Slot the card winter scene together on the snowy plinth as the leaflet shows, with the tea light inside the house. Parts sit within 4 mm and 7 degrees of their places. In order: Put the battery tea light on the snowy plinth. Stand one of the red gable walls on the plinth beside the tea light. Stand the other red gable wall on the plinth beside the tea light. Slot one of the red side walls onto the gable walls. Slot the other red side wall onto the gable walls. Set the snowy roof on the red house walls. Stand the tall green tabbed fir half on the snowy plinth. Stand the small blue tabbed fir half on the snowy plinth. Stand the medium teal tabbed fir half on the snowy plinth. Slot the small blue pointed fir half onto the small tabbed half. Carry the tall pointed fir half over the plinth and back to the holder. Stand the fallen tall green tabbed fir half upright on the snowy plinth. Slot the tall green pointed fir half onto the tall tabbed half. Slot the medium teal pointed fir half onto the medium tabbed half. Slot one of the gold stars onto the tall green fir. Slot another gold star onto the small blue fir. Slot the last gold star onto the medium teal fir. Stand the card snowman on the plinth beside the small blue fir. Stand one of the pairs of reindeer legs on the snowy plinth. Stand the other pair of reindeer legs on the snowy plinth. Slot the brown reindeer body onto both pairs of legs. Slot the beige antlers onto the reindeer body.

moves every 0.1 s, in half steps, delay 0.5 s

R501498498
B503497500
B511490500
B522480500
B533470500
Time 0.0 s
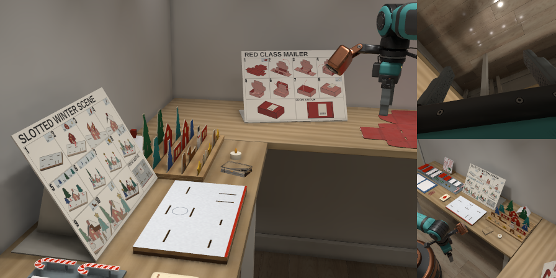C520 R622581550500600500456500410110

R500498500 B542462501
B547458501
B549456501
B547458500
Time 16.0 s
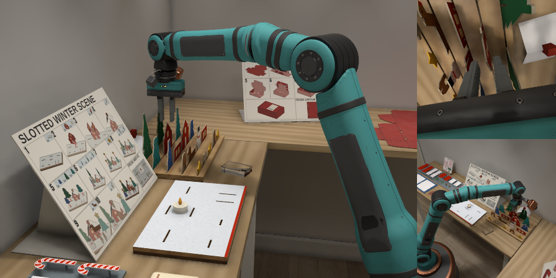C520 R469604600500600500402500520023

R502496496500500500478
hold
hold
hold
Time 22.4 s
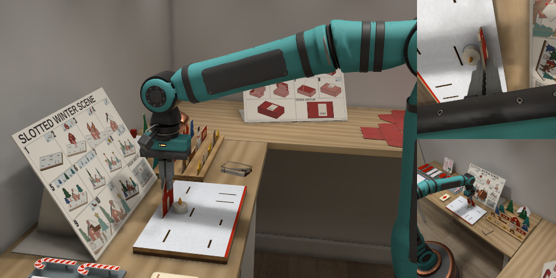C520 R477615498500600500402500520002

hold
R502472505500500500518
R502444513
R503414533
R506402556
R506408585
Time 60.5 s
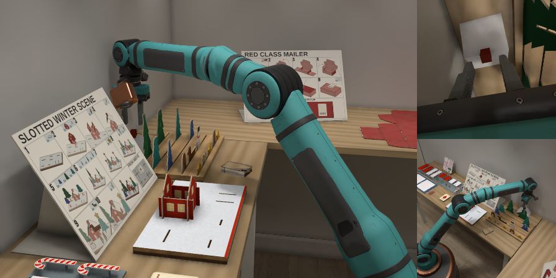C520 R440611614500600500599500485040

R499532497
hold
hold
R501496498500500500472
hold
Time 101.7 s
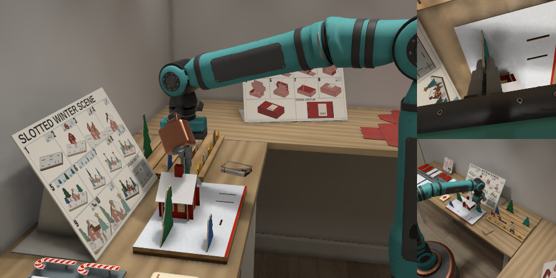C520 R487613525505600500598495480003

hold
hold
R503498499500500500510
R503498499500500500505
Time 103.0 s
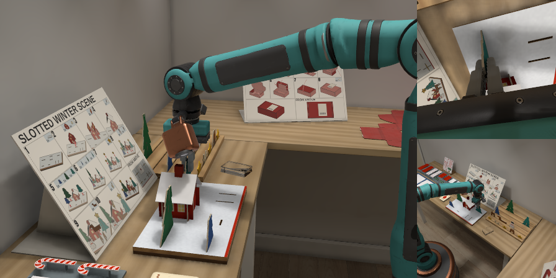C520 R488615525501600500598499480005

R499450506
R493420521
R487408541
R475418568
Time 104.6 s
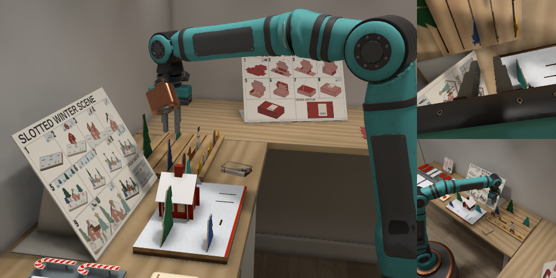C520 R475600558501600500598499480022

hold
hold
hold
R501522498499502502500
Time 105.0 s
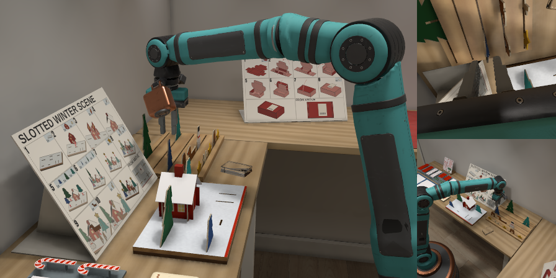C520 R473603564501600500598499480022

R501546498
R501566498
R501564498
R501544498
hold
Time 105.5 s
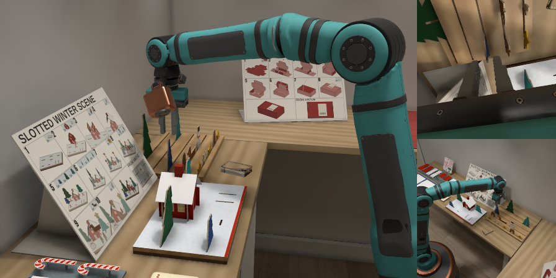C520 R473603564500600500598500480022

hold
R502498496502500501478
hold
hold
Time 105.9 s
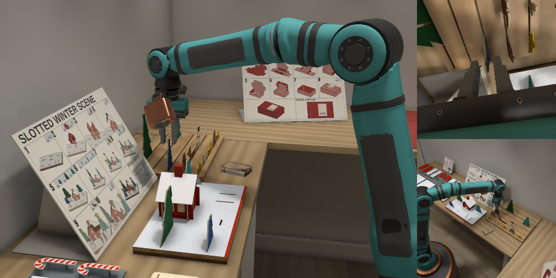C520 R473612564500600500598500479022

R501498498500500500500
hold
hold
R501472498
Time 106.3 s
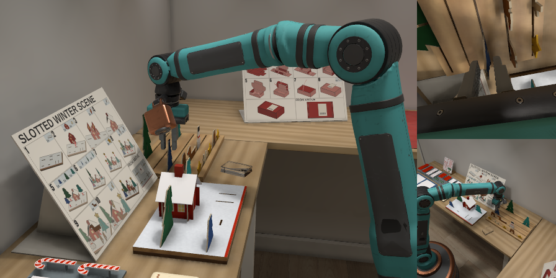C520 R473615564500600500598500479016

R503442495500502500500
R506406480500508500500
R510388464500514500500
R516386441500524500500
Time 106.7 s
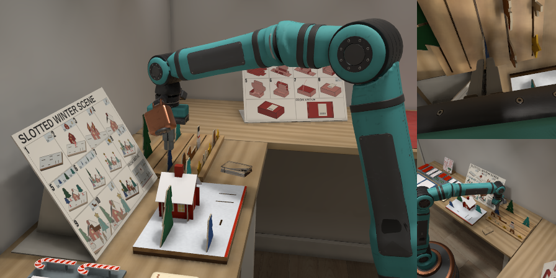C520 R473615564500600500598500479003

R522394421500534500500
R525412402500540500500
R528428393500544500500
R529444391500546500500
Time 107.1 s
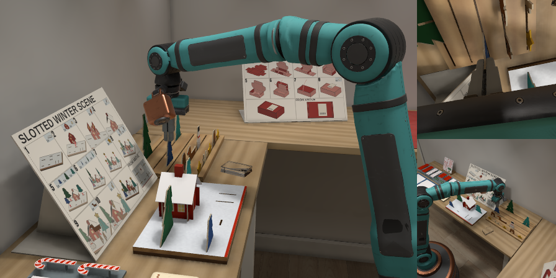C520 R473605562500600500597500477003

R530456389500548500500
R530464389500548500500
R530470389499546502500
R530476389499546502500
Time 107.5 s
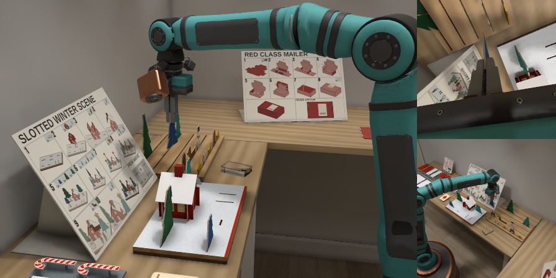C520 R477589550500600500591500459003

R530480389497546501500
R530484389498546499500
R530484389498546499500
R530486389500546500500
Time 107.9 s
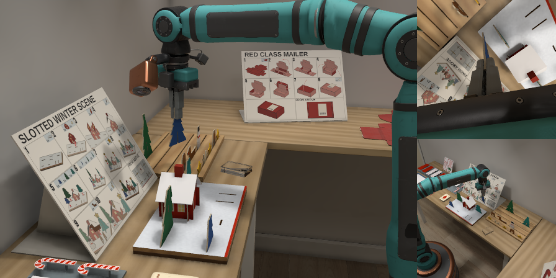C520 R482582532500600501576501435003

R532488390499548502500
R532492390499548502500
R531494392499548502500
R529498391498546499500
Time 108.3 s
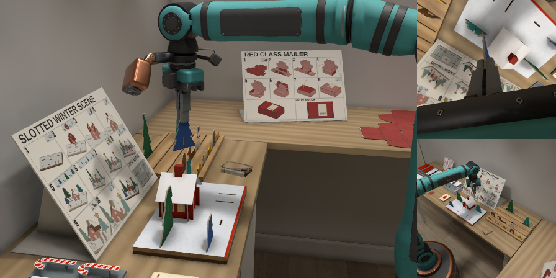C520 R487579513500600500557500418003

R529502391498546499500
R530512389498546499500
R530522389499546502500
R530542393499546502500
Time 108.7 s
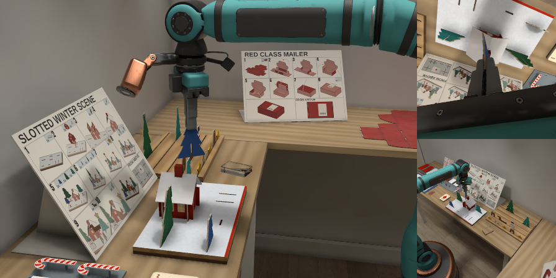C520 R492577495500600501532501405003

R528560401499542502500
R521574427498532499500
R514576453498520499500
R508554477
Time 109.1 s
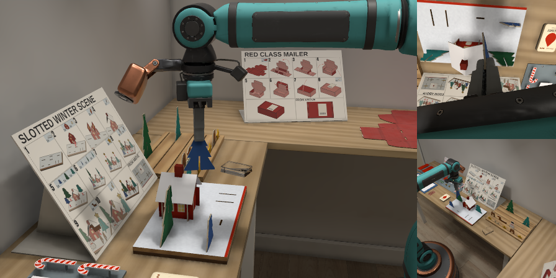C520 R496578479501600500509500400003

R505528491
hold
hold
hold
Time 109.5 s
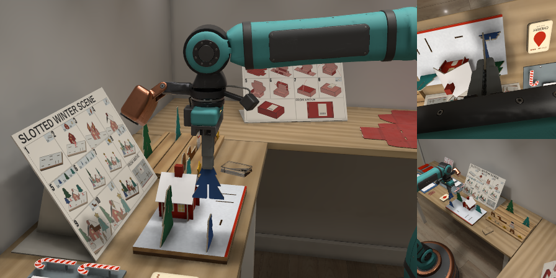C520 R501587463500600500484500401003

hold
hold
hold
hold
R504504500
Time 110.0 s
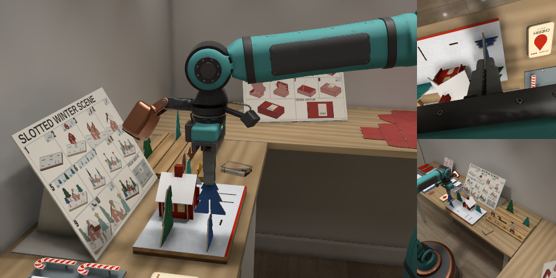C520 R502594460501600500480500402003

R504510500499500502500
R504518500
R503522499
R503532499
R503542499
R503554499
R502560501
R502560501
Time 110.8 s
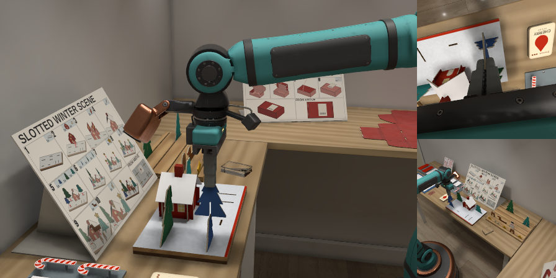C520 R502596460500600499480499402003

R502554501
R501536498
hold
hold
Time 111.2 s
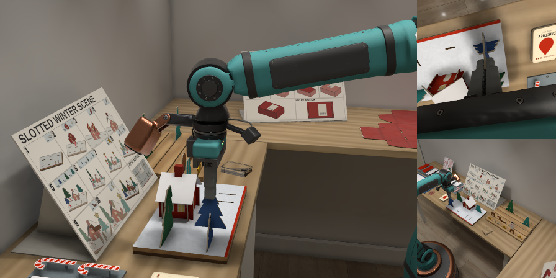C520 R502603460500600499480499402003

hold
R503498499500500500519
hold
hold
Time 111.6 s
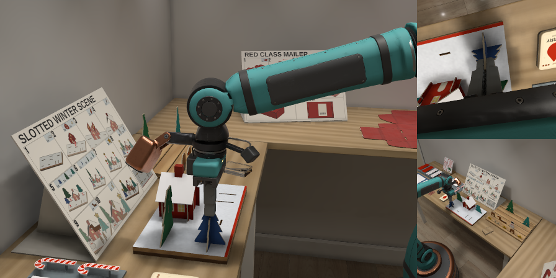C520 R502612460500600499480499402003

R502498501
hold
hold
hold
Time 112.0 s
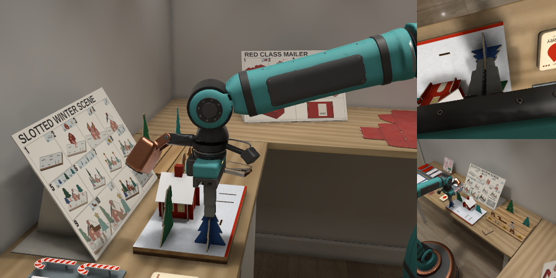C520 R502612460500600500481500402013

hold
hold
hold
hold
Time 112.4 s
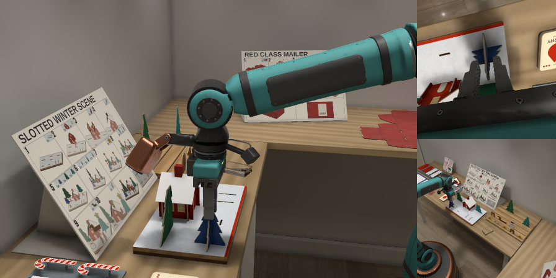C520 R502612460500600500481500402022

hold
hold
R502470501
R500438504500502500500
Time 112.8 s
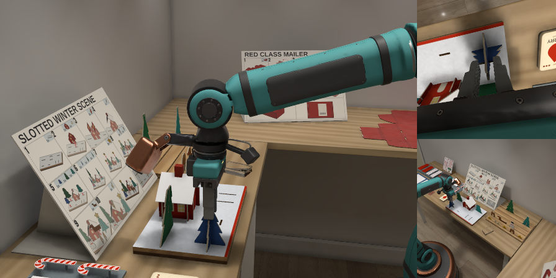C520 R502612460500600500481500402022

R492408528500510500500
R482398554500520500500
R469412588501532498500
R461432611501540498500
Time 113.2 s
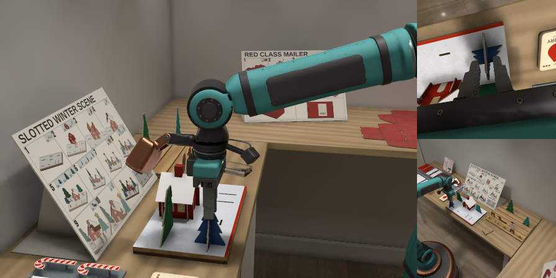C520 R502612460500600500481500402022

R454458628503544499500
R452474636503548499500
R450486639503548499500
R450490639503550499500
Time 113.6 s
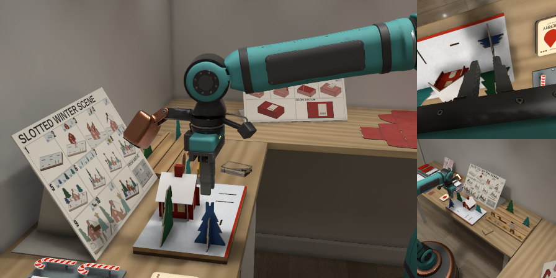C520 R500598465500600499474499403022

R450494639503550499500
R450494639504550497500
R450494639504548497500
R450494639504548497500
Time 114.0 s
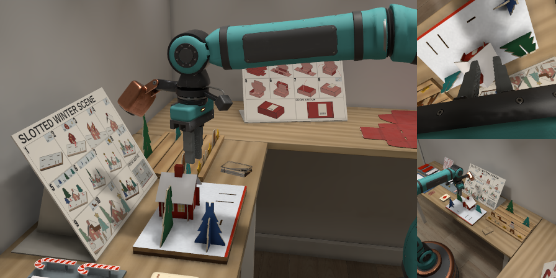C520 R493591483500600500454500411022

R450492639503548499500
R452492640503550499500
R450494639503550499500
R450494639504550497500
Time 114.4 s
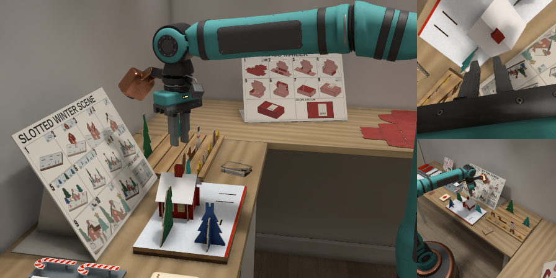C520 R484590506501600500430501428022

R450494639504548497500
R451492637501548498500
R451492637501548498500
R451494637501550498500
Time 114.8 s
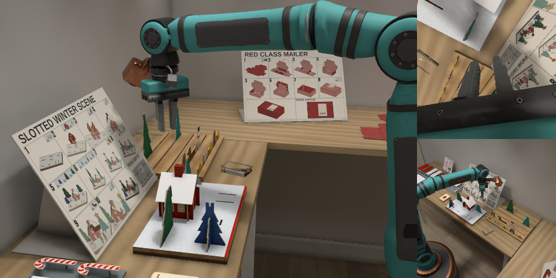C520 R474588531502600500412502453022

R450496636501550498500
R451500633501548498500
R458510616501542498500
R466518593501534498500
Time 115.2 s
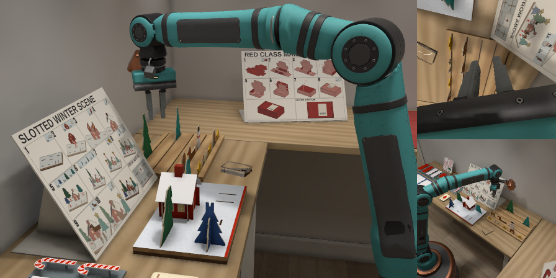C520 R467587551504600500403504477022

R479516557
R490508527503510499500
hold
hold
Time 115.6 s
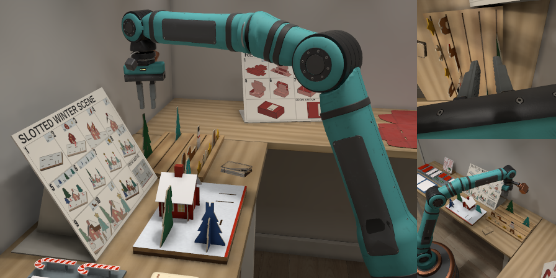C520 R457587577504600499400505509022

R499498497500500500500
hold
R499510497
R498534495499498502500
